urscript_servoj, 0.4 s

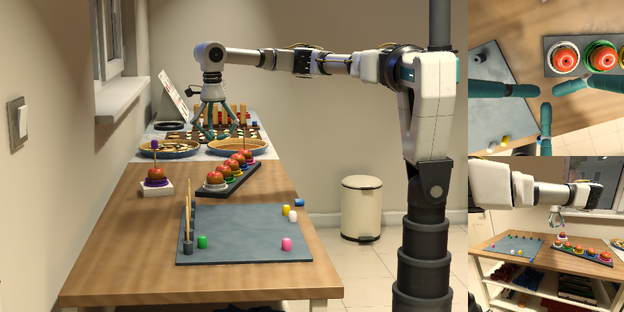R joints 90 60 -81 82 -93 97 -18, 572 -363 973, 0 0 -100, -77 -64 0, 18, tips 0 -15 167, 14 8 167, -13 8 167. Torso joints 340. Base. Camera 571 1597 1379, -3 -98 -22, -100 3 -1
servoj([1.5783, 1.0430, -1.4085, 1.4258, -1.6146, 1.6999, -0.3197])
rq_move(229)
set_thumb([0.000, -0.015, 0.167])
set_index([0.014, 0.008, 0.167])
set_middle([-0.013, 0.008, 0.167])
set_torso([0.340])
set_base([0.000, 0.000, 0.0000])

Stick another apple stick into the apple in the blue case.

servoj([1.5753, 0.7980, -1.4084, 1.3678, -1.6286, 1.6974, -0.1341])
